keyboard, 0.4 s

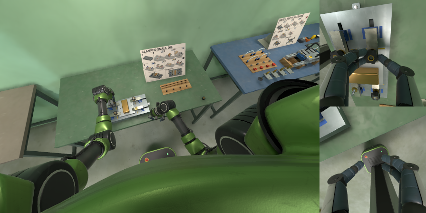R -21 846 299, 0 100 0, 100 0 -1, 41, tips 0 -30 146, 12 28 146, -12 29 147. L -389 861 450, 2 99 -13, -12 13 98, 23, tips 0 20 144, 12 -20 146, -12 -20 146. Base. Camera 957, 0 90 43, 100 0 0

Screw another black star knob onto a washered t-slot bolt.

L> s1 e14 x14
